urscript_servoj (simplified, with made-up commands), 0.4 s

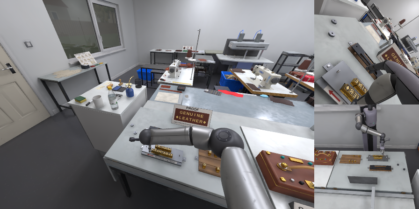R joints 100 14 64 90 -119 -71 104, 556 24 101, 0 0 -100, 95 -31 0, 81, tips 13 -11 103, 19 87 105, 5 89 105, -8 34 56. Torso joints 809. Base. Camera 140 -1 670, 82 0 -57, 0 -100 0
servoj([1.7476, 0.2501, 1.1148, 1.5700, -2.0710, -1.2471, 1.8133])
rq_move(0)
set_thumb([0.013, -0.011, 0.103])
set_index([0.019, 0.087, 0.105])
set_middle([0.005, 0.089, 0.105])
set_ring([-0.008, 0.034, 0.056])
set_torso([0.809])
set_base([0.000, 0.000, 0.0000])

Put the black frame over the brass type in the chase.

servoj([1.7446, 0.2384, 1.1160, 1.5579, -2.0679, -1.2501, 1.8108])
set_thumb([0.013, -0.010, 0.104])
set_index([0.019, 0.089, 0.105])
set_ring([-0.008, 0.034, 0.055])
set_base([0.008, 0.018, -0.0110])
